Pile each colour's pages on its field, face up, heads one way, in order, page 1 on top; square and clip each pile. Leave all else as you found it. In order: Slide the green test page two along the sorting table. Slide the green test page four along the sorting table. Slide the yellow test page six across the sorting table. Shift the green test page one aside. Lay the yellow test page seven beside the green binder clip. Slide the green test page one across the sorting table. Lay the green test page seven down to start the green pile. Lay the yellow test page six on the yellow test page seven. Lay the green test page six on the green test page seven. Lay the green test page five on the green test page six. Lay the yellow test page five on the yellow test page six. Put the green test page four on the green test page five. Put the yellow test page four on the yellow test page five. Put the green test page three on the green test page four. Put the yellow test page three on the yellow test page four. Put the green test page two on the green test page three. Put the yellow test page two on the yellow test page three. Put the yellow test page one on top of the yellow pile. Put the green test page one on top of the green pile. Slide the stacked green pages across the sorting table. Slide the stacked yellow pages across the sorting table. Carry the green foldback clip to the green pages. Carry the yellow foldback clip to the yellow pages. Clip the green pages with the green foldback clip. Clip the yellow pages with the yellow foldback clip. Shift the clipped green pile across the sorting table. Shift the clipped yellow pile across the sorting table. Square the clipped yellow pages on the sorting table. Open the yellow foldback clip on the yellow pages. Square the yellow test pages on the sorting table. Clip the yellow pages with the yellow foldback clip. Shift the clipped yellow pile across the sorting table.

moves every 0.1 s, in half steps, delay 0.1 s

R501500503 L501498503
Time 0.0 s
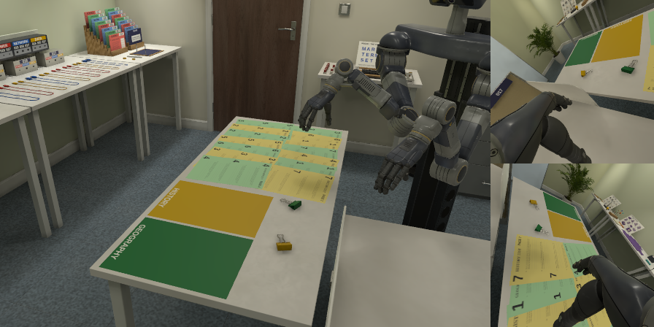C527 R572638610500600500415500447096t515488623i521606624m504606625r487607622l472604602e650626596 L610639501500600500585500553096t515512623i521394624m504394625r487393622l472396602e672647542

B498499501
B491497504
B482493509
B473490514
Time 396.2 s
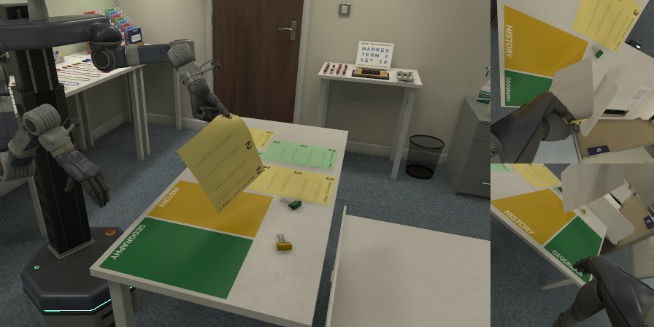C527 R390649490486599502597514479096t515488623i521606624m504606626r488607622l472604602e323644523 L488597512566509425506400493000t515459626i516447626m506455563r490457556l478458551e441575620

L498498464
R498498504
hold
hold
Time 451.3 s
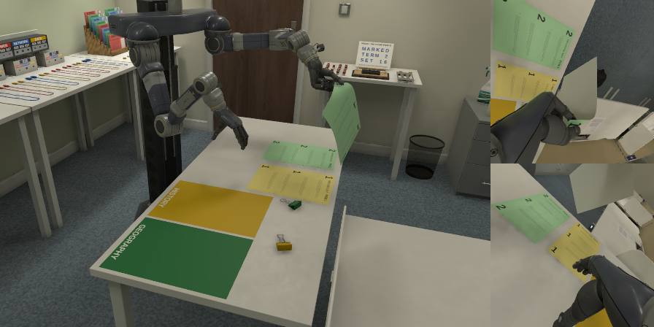C527 R487649592486599503597514482096t515488623i521606624m504607626r488607622l472604602e423647624 L588597607571509430507400494000t516462625i518448626m506455562r489457556l478458551e536575712

hold
hold
hold
hold
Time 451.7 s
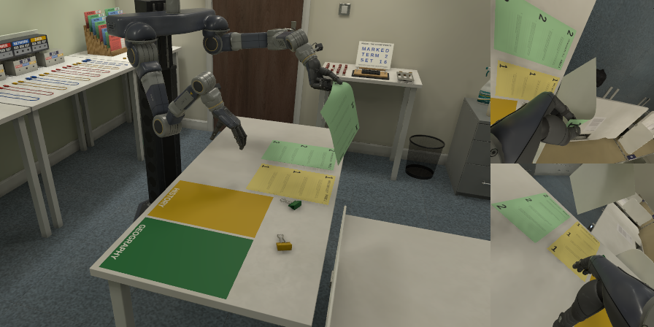C527 R486649591486599503597514482096t515488623i521606624m504607626r488607622l472604602e422647624 L587597607571509430506400494000t516462625i518448626m506455562r489457556l478458551e535575712

hold
hold
hold
L479518519
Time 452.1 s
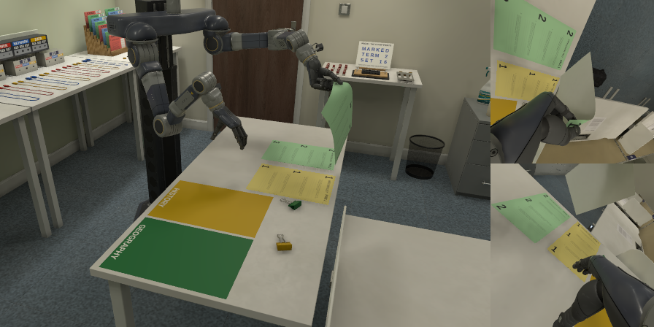C527 R486649591486599503597514482096t515488623i521606624m504607626r488607622l472604602e423647624 L587597607571509430506400494000t516462625i518448626m506455562r489457556l478458551e535575712

L457538538
L450546548
L450546550502502501500
L451554552503502503500e509514550
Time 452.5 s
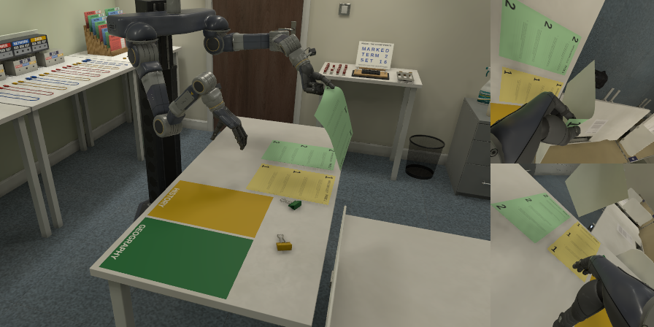C527 R486649591486599503597514482096t515488623i521606624m504607626r488607622l472604602e423647624 L580604613571509430506400494000t516462625i518448626m506455562r489457556l478458551e538578720

L453560556505500504500e507518549
L452560560507500505500e505522544
L449558561506500507500e503524543
L449558561506500507500e501522542
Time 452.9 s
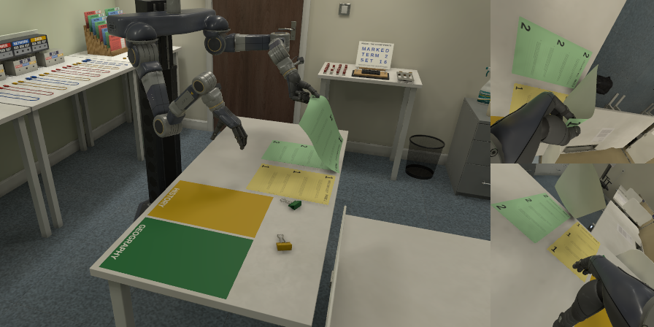C527 R486649591486599503597514482096t515488623i521606624m504607626r488607622l472604602e423647624 L569617626570513430509401490000t516462625i518448626m506455562r489457556l478458551e539582732

L449558561507500505500
L452558560507500505500
R505498504 L453560558506500507500
R535504520500502500500 L454566554506498507500
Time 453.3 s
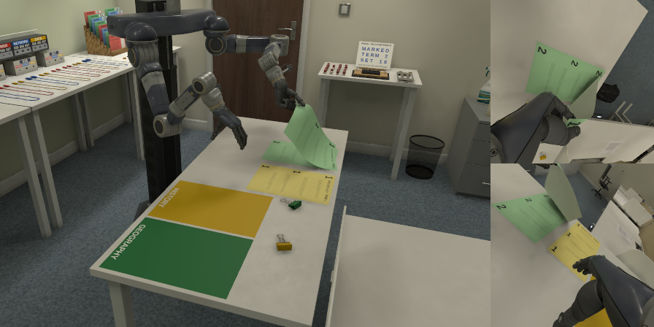C527 R486649591486599503597514482096t515488623i521606624m504607626r488607622l472604602e423648624 L558630639569519431514402486000t516462625i518448626m506455562r489457556l478458551e539587742

R568508534500506500500 L458570551507498505500
R583508541500506500500 L462572547507500505500
R584508544500506500500 L466572542508500508500
R584508544498506499500 L469570536509500509500
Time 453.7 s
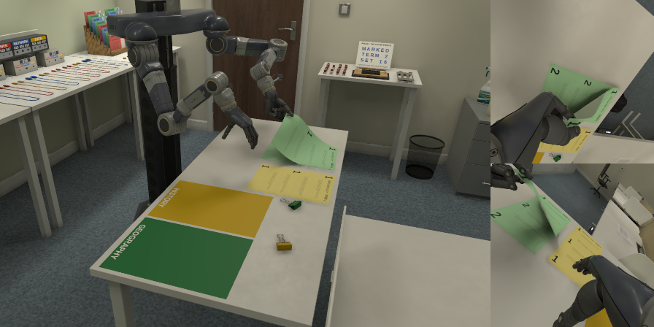C527 R499651598486599504597515479096t515488623i521606624m504607626r488607622l472604602e428646625 L549646651569526432518403482000t516462625i518448626m506455562r489457556l478458551e537595749

R583508541499506497500 L470568533509500509500
R582508543501506498500 L474568528508500508500
R582508543501508498500 L478566525508500508500
R582508543499508497500 L483554519506500507500
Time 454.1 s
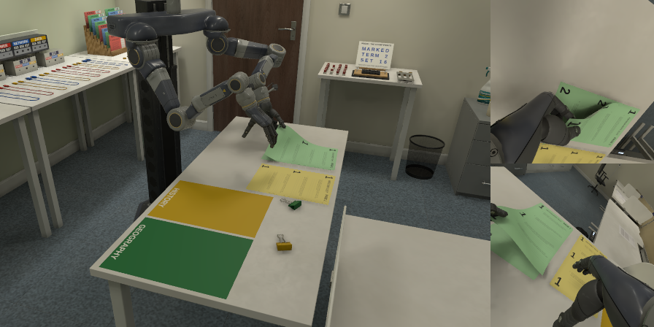C527 R518653607486599504595515474096t515488623i521606624m504607626r488607622l472604602e438641628 L543662658567534434524406476000t516462625i518448626m506455562r489457556l478458551e535602752

R582508543498506499500 L488542512
R580508542498506499500 L491536509504500502500
R575508538501506498500 L491532509
R545504522 L493520506
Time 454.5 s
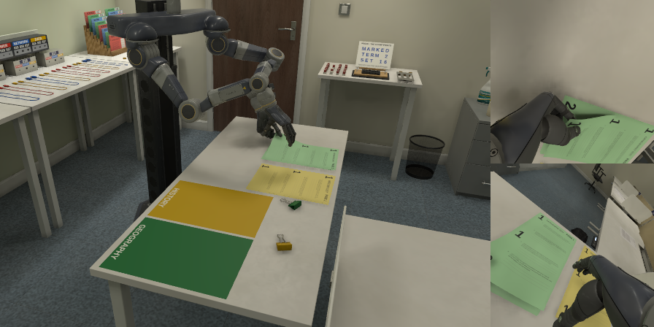C527 R537655617486599504594515469096t515488623i521606624m504607626r488607622l472604602e449633631 L540673661566538435527408473000t516462625i518448626m506455562r489457556l478458551e534607753

R512500507
hold
hold
R496498498
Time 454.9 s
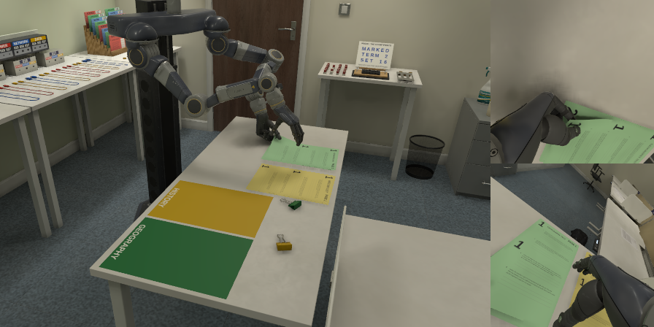C527 R543656620487599505594514468096t515488623i521606624m504607626r488607622l472604602e452629633 L539676662566539435527408472000t516462625i518448626m506455562r489457556l478458551e533608753

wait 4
R496498500
hold
R496498498
hold
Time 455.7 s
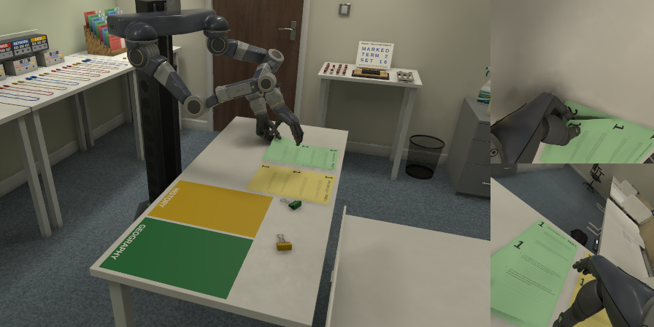C527 R543656620487599505594514468096t515488623i521606624m504607626r488607622l472604602e452629633 L539676662566539435527408472000t516462625i518448626m506455562r489457556l478458551e533608753

hold
L498498505500508500500
L499498513500512500500
L498498510500508500500
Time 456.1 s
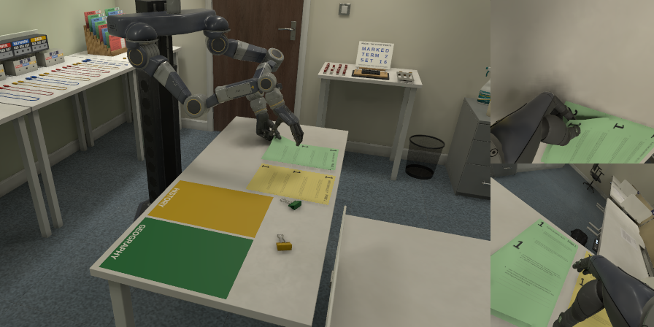C527 R543656619487599505594514468096t515488623i521606624m504607626r488607622l472604602e452629633 L539676663563539433526408471000t516462625i518448626m506455562r489457556l478458551e533607754

hold
hold
hold
hold
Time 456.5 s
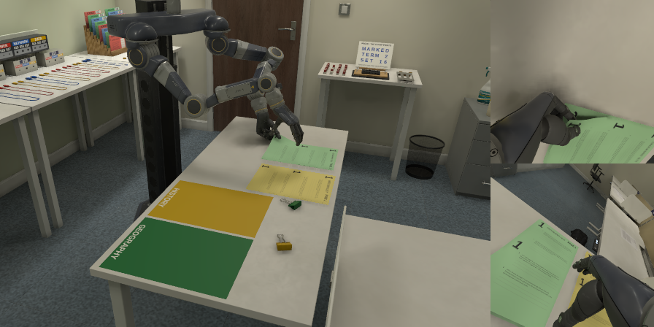C527 R543656620487599505594514468096t515488623i521606624m504607626r488607622l472604602e452629633 L539676663562539432526408471000t516462625i518448626m506455562r489457556l478458551e533606756

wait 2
L495500502500494500500
L491498505500490500500
L492498503500492500500
hold
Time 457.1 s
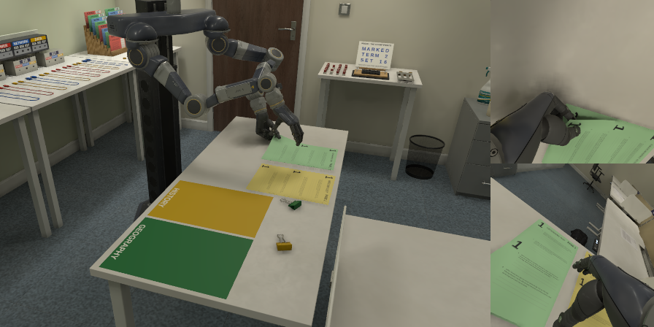C527 R543656620487599505594514468096t515488623i521606624m504607626r488607622l472604602e452629633 L539676664564539434527408472000t516462625i518448626m506455562r489457556l478458551e533607756

hold
hold
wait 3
L497498501500504500500
L499498502500506500500
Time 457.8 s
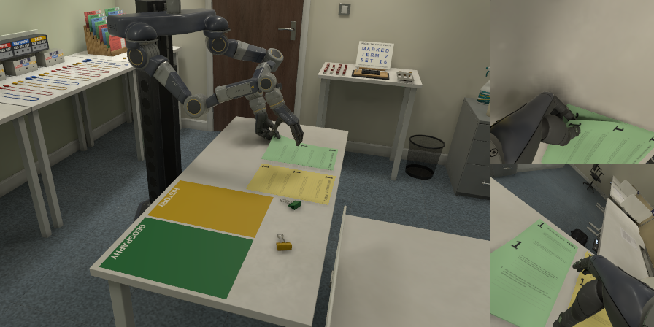C527 R543656620487599505594514468096t515488623i521606624m504607626r488607622l472604602e452629633 L539676664565539435528408472000t516462625i518448626m506455562r489457556l478458551e533608756

hold
hold
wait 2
Lt500495498i500505498m500501503r500501502l501501502
L498498499t500503499i498495500m500501506r500502506l501501503
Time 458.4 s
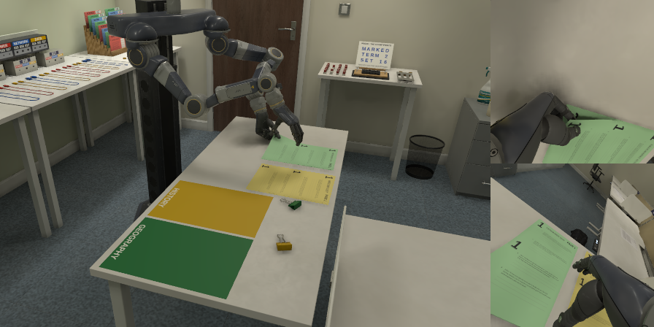C527 R543656620487599505594514468096t515488623i521606624m504607626r488607622l472604602e452629633 L539676664563539433527408472000t516462625i518448626m506455562r489457556l478458551e533607756

Lt499508500i497488500m500502509r501504507l501502507
Lt500509500i498486500m500500506r500502507l501502506
Li499490500m500499504
Lt500503500i499496500m500500502r500499503l500501502
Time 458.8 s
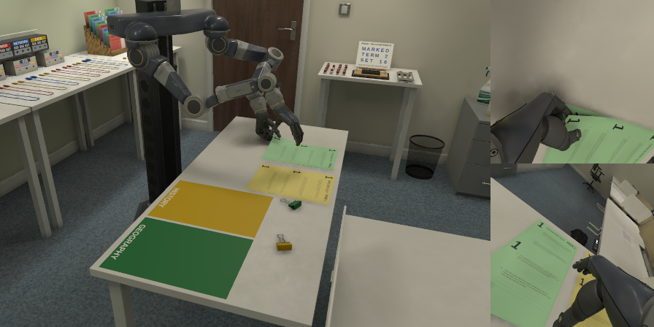C527 R543656620487599505594514468096t515488623i521606624m504607626r488607622l472604602e452629633 L539676664563539433527408472007t515469625i516438625m507456571r490460564l479460558e533607756

Lm500500502
Li499496501l500500501
L498498499m500500502
L498494499i499496501
L498494499i499496501
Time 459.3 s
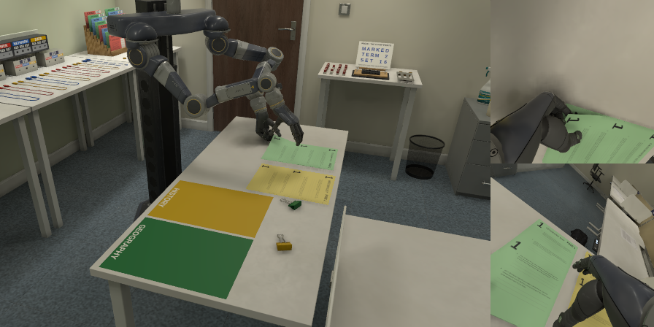C527 R543656620487599505594514468096t515488623i521606624m504607626r488607622l472604602e452629633 L539675664563539433527408472010t515471625i515437625m507456574r490460566l479461559e533606756

L499494497
L499492497
L498492499i500500499
L497494501i500502499
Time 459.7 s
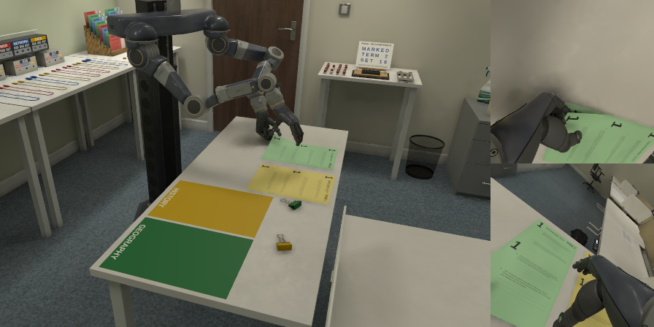C527 R543656620487599505594514468096t515488623i521606624m504607626r488607622l472604602e452629633 L539674664563539433527408472011t515471625i515434626m507456575r490460566l479461559e533606756

L494496504502500501500
L485494515507500505500i500501500
L475490526509500509500
L473488532510500511500
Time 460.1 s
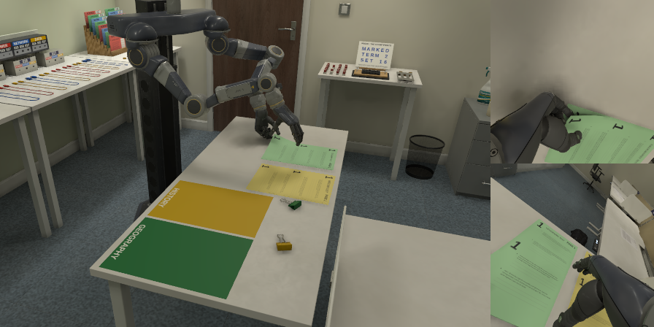C527 R543656620487599505594514468096t515488623i521606624m504607626r488607622l472604602e452629633 L537673666562543435530410469010t515471625i515436625m507456575r490460566l479461559e534604756

L473484532510500511500
L473470532508500506500
L470456533505500502500
L470444533
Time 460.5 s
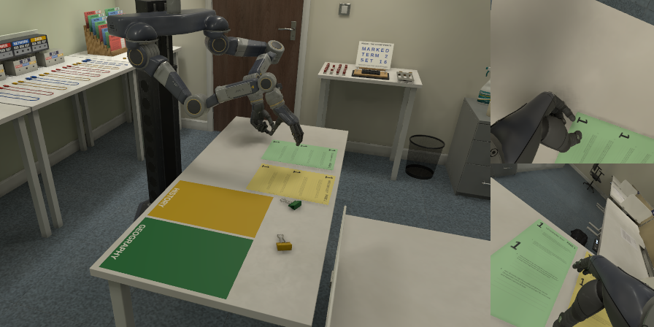C527 R543656620487599505594514468096t515488623i521606624m504607626r488607622l472604602e452629633 L531668674559551437535414463010t515471625i515436625m507456575r490460566l479461559e534598760

L474444530
L483466519
hold
hold
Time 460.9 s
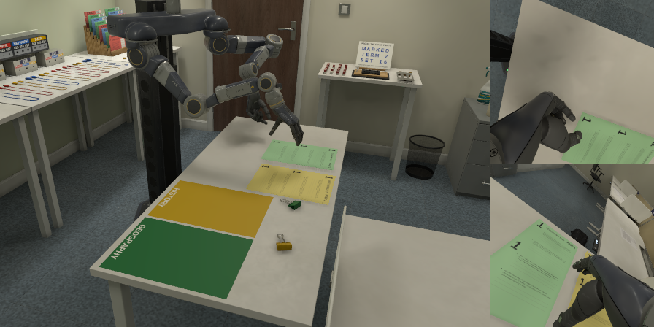C527 R543656620487599505594514468096t515488623i521606624m504607626r488607622l472604602e452629633 L527659679559552438535414462010t515471625i515436625m507456575r490460566l479461559e533592765

hold
B500499502
B502493512
B506482529
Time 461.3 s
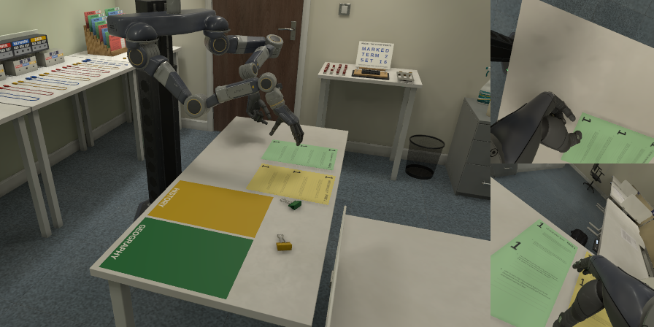C527 R543656620487599505594514468096t515488623i521606624m504607626r488607622l472604602e452629633 L527659679559552438536414463010t515471625i515436625m507456575r490460566l479461559e533592765

B509471545
B511465555
B512463558
B512466553
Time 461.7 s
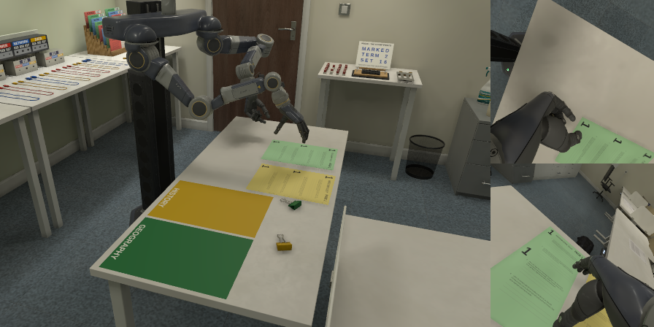C527 R549656626486599503597514482096t515488623i521606624m504607626r488607622l472604602e457629627 L525659682568552447540414468010t515471625i515436625m507456575r490460566l479461559e521592768

B509474542
B505485526
hold
hold
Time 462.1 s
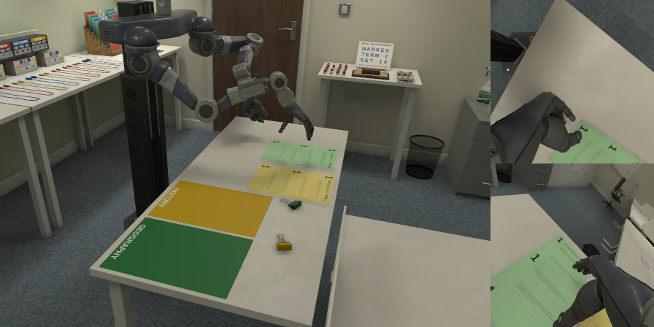C527 R554656631486599501599514493096t515488623i521606624m504607626r488607622l472604602e463629622 L523659684573552455544414472010t515471625i515436625m507456575r490460566l479461559e507592770

hold
hold
hold
hold
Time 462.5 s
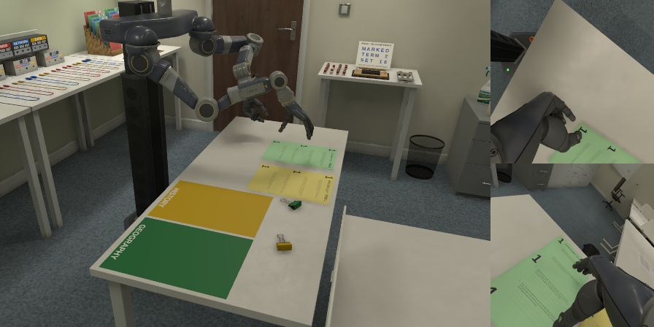C527 R554656632486599501599514493096t515488623i521606624m504607626r488607622l472604602e463629622 L523659686573552455544414473010t515471625i515436625m507456575r490460566l479461559e507592770

hold
hold
L501460513
R498502499498502499500 L506424527
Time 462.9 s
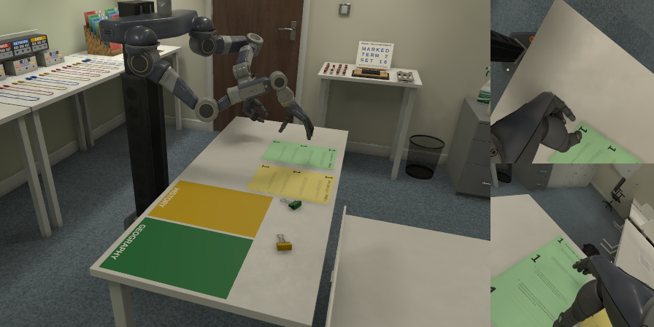C527 R554656632486599501599514493096t515488623i521606624m504607626r488607622l472604602e463629622 L523659686573552455544414473010t515471625i515436625m507456575r490460566l479461559e507592770

R506520507496512494500 L504412535
R513542515492522488500 L501416538
R516550518490526487500 L496420544499494497500
R516552518490526487500 L492424549496486494500
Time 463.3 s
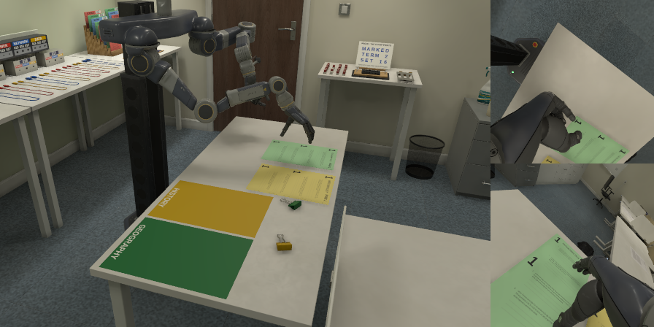C527 R556662634491600498598508481096t515488623i521606624m504607626r488607622l472604602e462631624 L524640694573552455544414473010t515471625i515436625m507456575r490460566l479461559e499578779

R513552515492522488500 L486430555497482492500
R509554510493516490500 L483432558497482492500
R505548504 L483432558495484491500
R502538501 L485436554497484492500
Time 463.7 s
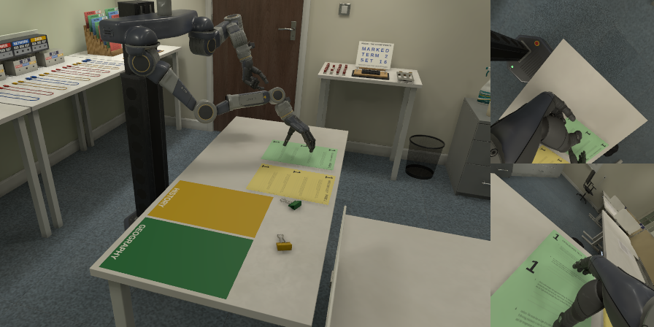C527 R560674637498600493594500467096t515488623i521606624m504607626r488607622l472604602e460633628 L522624707581547464542412481010t515471625i515436625m507456575r490460566l479461559e482571789

R498526499 L489460535498490495500
R496518500500500500500
R488510501
R472506503
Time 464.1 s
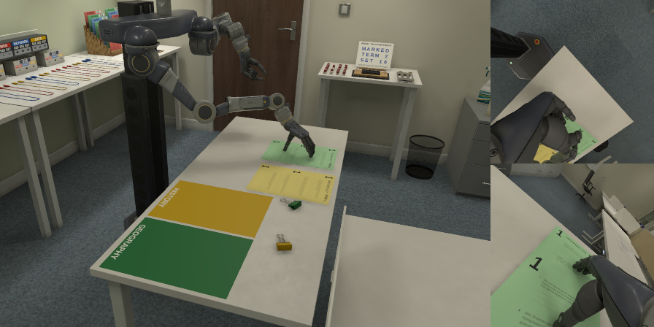C527 R560679637499600493594499467096t515488623i521606624m504607625r488607622l472604602e459634629 L520617713584544468541410484010t515471625i515436625m507456575r490460566l479461559e469570795

R450506509
R431506513m501499500
R424506514
R424506514m501498500
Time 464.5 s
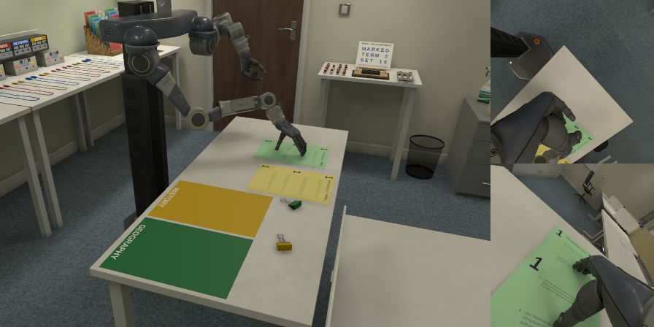C527 R549679640499600493594498467096t515488623i521606624m504607625r488607622l472604602e452641628 L520617713584544468541410484010t515471625i515436625m507456575r490460566l479461559e469570795

R424506514m500498500 L498498499
R424506514
R424506514t501500500
R424506514
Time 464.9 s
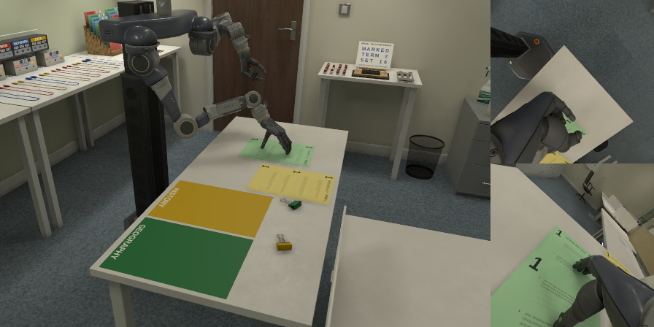C527 R534679643499600493594498467096t515487623i521606624m504607625r488607622l472604602e440650627 L520617713584544468541410484010t515471625i515436625m507456575r490460566l479461559e469570795

R426506515
R426506515
R424506514
R424506514
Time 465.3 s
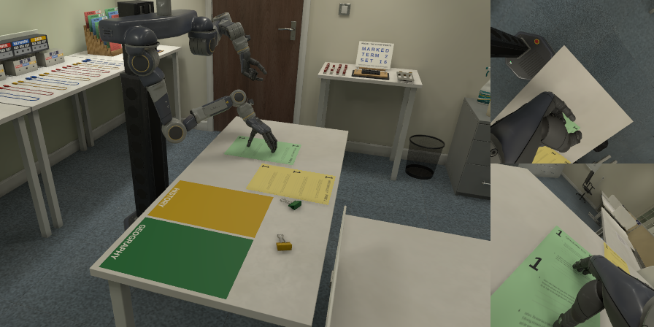C527 R518679647499600493594499467096t515487623i521606624m504607625r488607622l472604602e428655627 L520617713584544468541410484010t515471625i515436625m507456575r490460566l479461559e469570795

R424506514i501500500
R423506516t501501500
R423506516m499498501
R426506515499498502500
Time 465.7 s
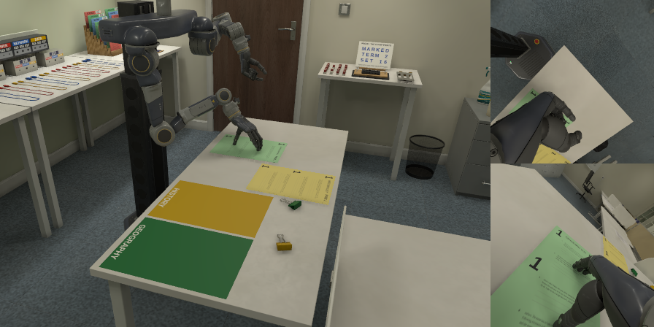C527 R503679650499600493594498467096t515487623i521606624m504607625r488607622l472604602e416659627 L520617713584544468541410484010t515471625i515436625m507456575r490460566l479461559e469570795

R426506513
R427506512m500497501
R433506499t500502500m500496501
R443506481
